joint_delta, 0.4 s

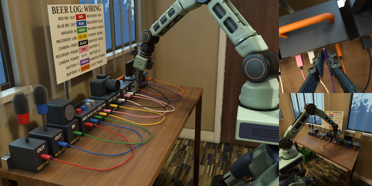R joints 30 38 8 91 4 34 -26, 620 -220 65, 33 -1 -94, -2 -100 0, 11. Torso joints 280. Base. Camera 87 1077 480, 35 -89 -30, -93 -35 -3

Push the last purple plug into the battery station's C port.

R492518498470499505506489 B500500500
